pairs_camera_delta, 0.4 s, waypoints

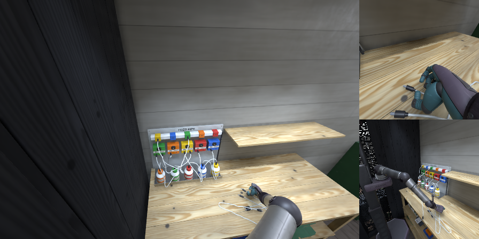R 561 586 982, -37 57 73, 71 -34 62, 13, tips 17 27 106, 17 67 108, 6 43 74, -9 40 66, -21 39 60. Base. Camera 1010, 0 -88 -47

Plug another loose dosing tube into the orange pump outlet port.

position x=-20 y=+19 z=+32 rotation rx=-0.1 ry=+0.9 rz=+0.5 grip=-1 thumb thumb_x=+0 thumb_y=+0 thumb_z=+1 index index_x=+0 index_y=+0 index_z=+0 middle middle_x=+0 middle_y=+0 middle_z=+0 ring ring_x=+0 ring_y=+0 ring_z=+0 little little_x=+0 little_y=+0 little_z=+0 | base forward=+0 left=+0 turn_left=+0.0
